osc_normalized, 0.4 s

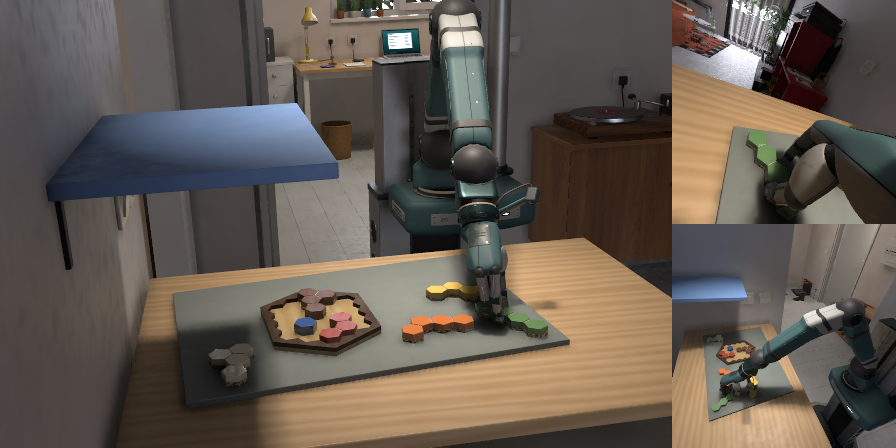R 658 -99 28, 12 21 -97, 87 -49 0, 16, tips 15 24 124, 15 66 126, 6 44 69. Base. Camera 1664 -515 531, -94 15 -31, 17 98 -4

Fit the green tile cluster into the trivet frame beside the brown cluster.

[-0.019, -0.057, 0.152, 0.002, 0.000, -0.026, 1.00, 0.012, 0.109, -0.037, 0.020, -0.097, -0.043, 0.001, 0.000, -0.024, 0.000, 0.000, 0.000]
